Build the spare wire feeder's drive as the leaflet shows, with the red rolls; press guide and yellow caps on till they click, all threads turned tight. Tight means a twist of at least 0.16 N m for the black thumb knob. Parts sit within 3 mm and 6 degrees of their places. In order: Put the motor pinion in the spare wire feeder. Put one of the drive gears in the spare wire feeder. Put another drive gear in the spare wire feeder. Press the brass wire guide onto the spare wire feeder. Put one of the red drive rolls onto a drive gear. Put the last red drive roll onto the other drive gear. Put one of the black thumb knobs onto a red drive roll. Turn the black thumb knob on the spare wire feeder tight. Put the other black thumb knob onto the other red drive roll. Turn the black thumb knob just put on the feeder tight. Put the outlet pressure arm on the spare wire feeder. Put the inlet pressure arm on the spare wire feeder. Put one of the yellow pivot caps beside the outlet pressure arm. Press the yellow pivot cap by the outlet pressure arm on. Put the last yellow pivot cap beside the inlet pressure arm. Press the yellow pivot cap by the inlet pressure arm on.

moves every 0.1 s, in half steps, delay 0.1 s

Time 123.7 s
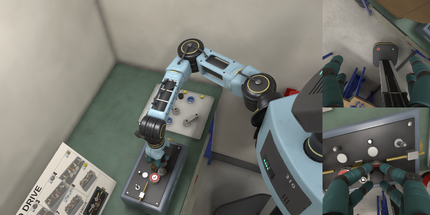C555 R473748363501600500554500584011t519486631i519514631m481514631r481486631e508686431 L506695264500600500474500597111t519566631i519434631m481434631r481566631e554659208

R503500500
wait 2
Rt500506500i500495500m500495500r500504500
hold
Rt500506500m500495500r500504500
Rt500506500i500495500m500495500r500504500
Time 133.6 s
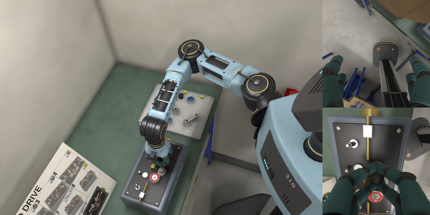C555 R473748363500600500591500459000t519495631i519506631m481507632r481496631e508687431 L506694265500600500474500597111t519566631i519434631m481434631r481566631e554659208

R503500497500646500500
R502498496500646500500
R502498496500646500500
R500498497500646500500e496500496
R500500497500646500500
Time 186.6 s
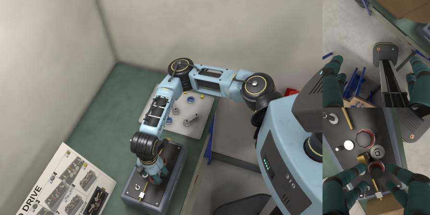C555 R467745347499600500588500453034t519475631i519525631m481525631r481475631e499695417 L506695264500600500474500597111t519566631i519434631m481434631r481566631e554659208

R501498501501356501500
R506498497501370501500
R512500492501398501500
R519500485500422500500
R522502483500440500500
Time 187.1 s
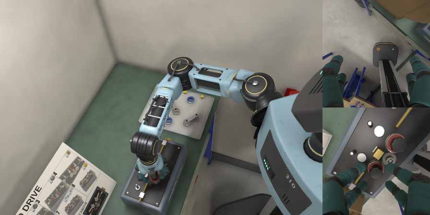C555 R468745347499600500593501536034t519475631i519525631m481525631r481475631e498694417 L506695264500600500474500597111t519566631i519434631m481434631r481566631e554659208

R521508484500446500500e495496494
R515514489500448500500
R509518495500448500500
R504518499500450500500
R503516500500458500500
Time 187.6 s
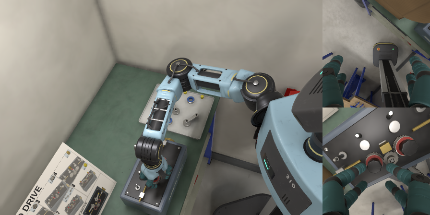C555 R471747344500600500573500568034t519475631i519525631m481525631r481475631e498694416 L506695264500600500474500597111t519566631i519434631m481434631r481566631e554659208

hold
R503504500500486500500
hold
hold
hold
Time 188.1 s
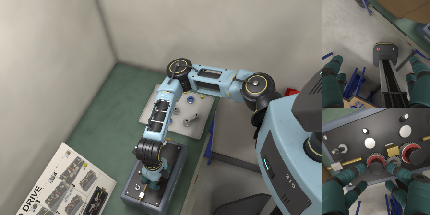C555 R471749344500600500562500579034t519475631i519525631m481525631r481475631e498694416 L506695264500600500474500597111t519566631i519434631m481434631r481566631e554659208

hold
Rt500512500i500488500m500488500r500512500
hold
Rt500512500i500488500m500488500r500512500
Rt500507497i500488495m500490496r500510496
R501500501t500518490i500470484m500477486r500523486
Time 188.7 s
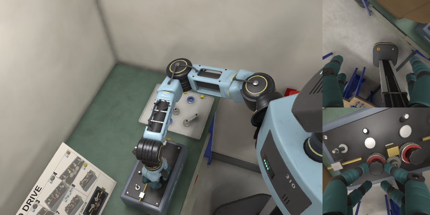C555 R471749344500600500562500579022t519482632i519520633m481513631r481487631e498694416 L506695264500600500474500597111t519566631i519434631m481434631r481566631e554659208

Rt500527483i500458471m500467475r500533475
R500498500499508501500t500527484m500473479r500527479
R499498499499520501500t500530484i500456470m500472479r500528479
R497498497499530501500
R496498496500538500500i500456469m500472479r500528479
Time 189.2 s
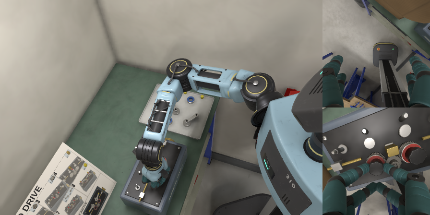C555 R471749344500600500566500575019t519483630i519518631m481505626r481495626e498694416 L506695264500600500474500597111t519566631i519434631m481434631r481566631e554659208

R497498497500534500500
hold
hold
hold
hold
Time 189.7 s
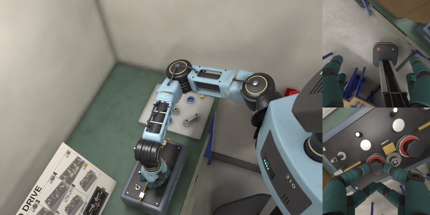C555 R470749344500600500578500563019t519483630i519518631m481505626r481495626e498695415 L506695264500600500474500597111t519566631i519434631m481434631r481566631e554659208

hold
R499498499501516501500
R497498497501530501500
R497498497500530503500
R499498499499520501500
hold
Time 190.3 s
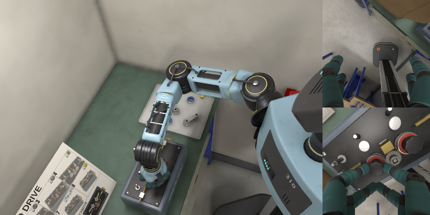C555 R470749343500600500585500553019t518483630i519518631m481505626r481495626e497695415 L506694264500600500474500597111t519566631i519434631m481434631r481566631e554659208

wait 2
Rt500523489i500464479m500478485r500522485
R501500499t500508497i500487495m500492496r500508496
R501498499t500499500i500501500m500501500r500499500
R501496499t500497500i500503500m500503500r500497500
R503492500t500495500i500504500m500504500r500496500
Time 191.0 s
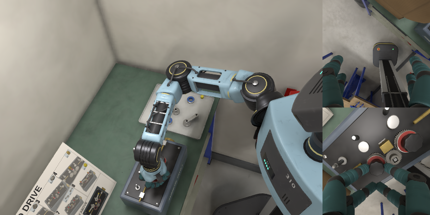C555 R469749343500600500586500551024t518481630i519521632m481507627r481493627e497695415 L506695264500600500474500597111t519566631i519434631m481434631r481566631e554659208

R503488500t501492500i500505499m500512502r500488502
R503472500500502500500t501495501m500514504r500486504
R504456504500506500500t500498501i500502500m500513504r500487504
R509448522500518500500
R516450545500532500500t500501500m500505501r500495501
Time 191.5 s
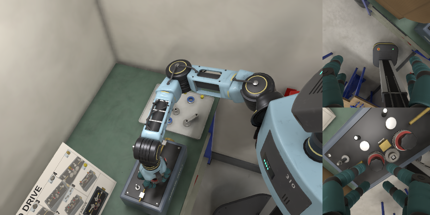C555 R470743344500600499587501549035t518475631i519525631m481522631r481478631e497693416 L506695264500600500474500597111t519566631i519434631m481434631r481566631e554659208

R524460568500544500500
R529470582500548500500
R533482595501550499500
R535490603501550499500
R538496606501550499500
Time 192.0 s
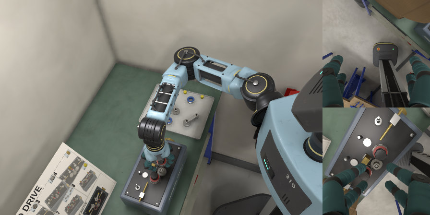C555 R474738359499600499598501520034t519475631i519525631m481524631r481476631e507689429 L506695264500600500474500597111t519566631i519434631m481434631r481566631e554659208

R539500611501550499500
R539500611501550499500
R539500611501552499500
R539502608500552497500
R539508605500550497500
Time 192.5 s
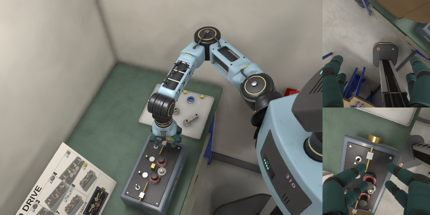C555 R481738381499600500599501486034t519475631i519525631m481524631r481475631e526681443 L506694264500600500474500597111t519566631i519434631m481434631r481566631e554659208

R537518599500550500500
R534530596500550500500
R531546588500550500500e579466515
R530558583501550499500
R528570578501550499500
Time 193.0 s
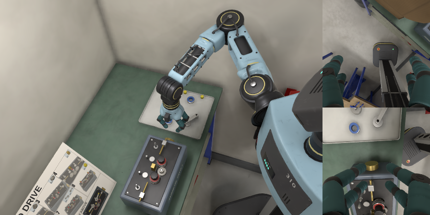C555 R487744399499600499588500453034t519475631i519525631m481525631r481475631e544672448 L506694264500600500474500597111t519566631i519434631m481434631r481566631e554659208

R526578573501550499500
R525584569500550500500
R524586565501550501500
R522586556501548501500
R519584548501544501500
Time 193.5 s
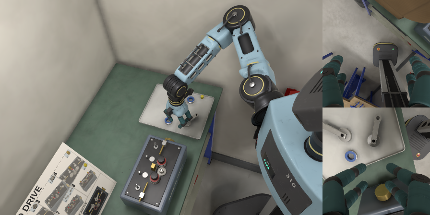C555 R492761413500600500568500426034t519475631i519525631m481525631r481475631e549669448 L506694265500600500474500597111t519566631i519434631m481434631r481566631e554659208

R513576532501532501500
R508564517500520500500
R505542506
hold
hold
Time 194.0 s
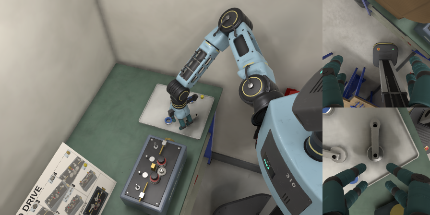C555 R493773417500600499556500417034t519475631i519525631m481525631r481475631e546671448 L506695265500600500474500597111t519566631i519434631m481434631r481566631e554659208

hold
hold
hold
R518500511t500504500i500496500m500496500r500503500
R536500524503498500500t500507498i500488497m500488497r500511497
R559498538t500503500i500497500m500497500r500503500e545472499
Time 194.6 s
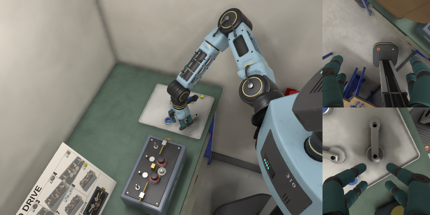C555 R494773418500600500556500417030t519477631i519523631m481523631r481477631e547670448 L506695265500600500474500597111t519566631i519434631m481434631r481566631e554659208

R570498544t500508498i500486496m500487496r500513496
R569498543500500500500t500499501i500503501m500503501r500497501
R556500535
R537504526m500507502r500494502
R522512515
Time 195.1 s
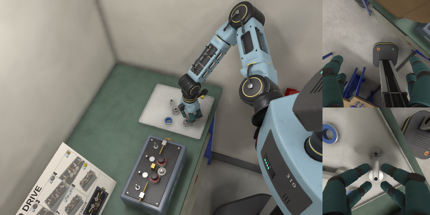C555 R505773426500600500557501418023t519480631i519519631m481518630r481481630e556664448 L506694265500600500474500597111t519566631i519434631m481434631r481566631e554659208

R511520506
R507526502
R503526500
R501522499
R501516499
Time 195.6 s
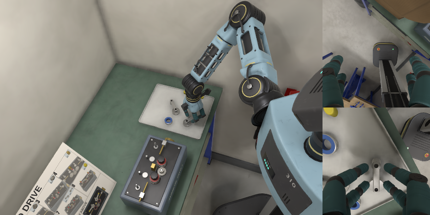C555 R507777427500600500557500418025t519480631i519521631m481521631r481479631e554666448 L506694265500600500474500597111t519566631i519434631m481434631r481566631e554659208

R501510499
hold
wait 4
R503500497
hold
hold
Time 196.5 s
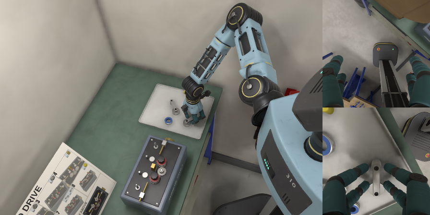C555 R507779427500600500557500418025t519480631i519521631m481521631r481479631e552666448 L506694265500600500474500597111t519566631i519434631m481434631r481566631e554659208

hold
Rt500504500i500495500m500496500r500504500
hold
Rt500504500i500495500m500496500r500504500
Rt500504500i500495500m500496500r500504500
Rt500504500i500495500m500496500r500504500
Rt500499500i500499500m500496500r500504500
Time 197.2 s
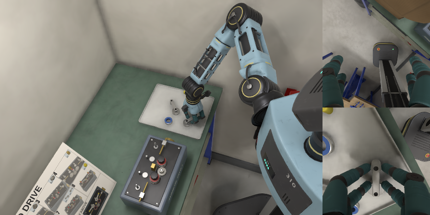C555 R507779427500600500557500418015t519484631i519516631m481516631r481484631e552666448 L506694265500600500474500597111t519566631i519434631m481434631r481566631e554659208

Ri500501500m500496500r500504500
Rt500499500m500496500r500499500
Rt500505499i500492498m500494498r500506498
Rt500515494i500478490m500481490r500521490
Rt500522489i500467481m500469481r500533481
Rt500523487i500464477m500466477r500535477
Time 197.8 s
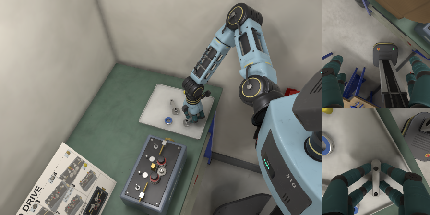C555 R507779427500600500557500418011t518486630i519514631m481511630r481487631e552667448 L506694265500600500474500597111t519566631i519434631m481434631r481566631e554659208

Rt500522488m500467478
hold
Rt500521489
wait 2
R501472499
R502444496500496500500
R489410483500486500500e544470492
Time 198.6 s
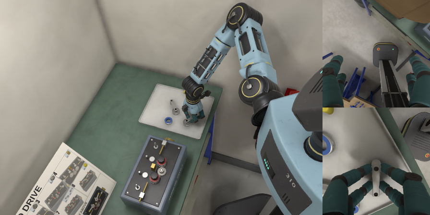C555 R507777427500600500557500418010t518487630i519513631m481511630r481487630e554665448 L506695265500600500474500597111t519566631i519434631m481434631r481566631e554659208

R475392463500474500500e540474493
R459384443500466500500e524488497
R448386428500462500500e500502500
R439392418500460500500e478518506
R434398414500460500500
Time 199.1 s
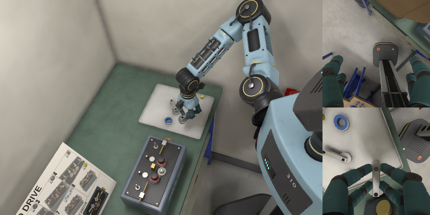C555 R499755417500600501572501431010t518487630i519513631m481511630r481488630e558662447 L506695264500600500474500597111t519566631i519434631m481434631r481566631e554659208

R430402409500460500500
R428410406499460501500
R422422397499460501500
R417438392499460501500
R412454386500462500500
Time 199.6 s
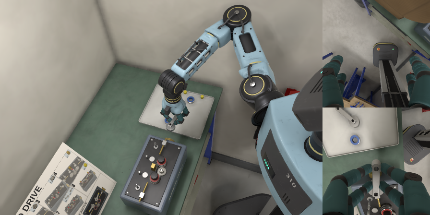C555 R485739399500600501588501453010t518487630i519513631m481511630r481488630e542672448 L506694265500600500474500597111t519566631i519434631m481434631r481566631e554659208

R410470384500462500500
R414486386499462501500
R423500395499464501500
R445518423499472501500
R470530452500482503500
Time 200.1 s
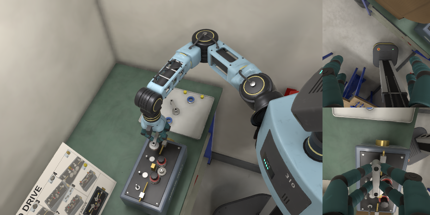C555 R468736378500600501597500475010t518487630i519513631m481511630r481488630e516686437 L505695264500600500474500597111t519566631i519434631m481434631r481566631e554658208

R488528478
R498518491500496503500
hold
hold
hold
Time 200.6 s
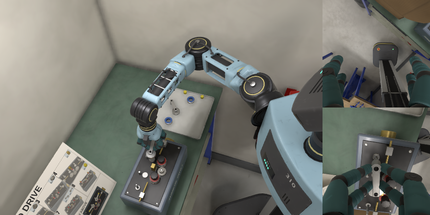C555 R467740375499600501598501479010t518487630i519513631m481511630r481488630e514688435 L506694265500600500474500597111t519566631i519434631m481434631r481566631e554658208

hold
R503498500t501521490i499464476m499467478r499534478
R504502502500496500500
R506504503500494500500
R504508502
R504510502
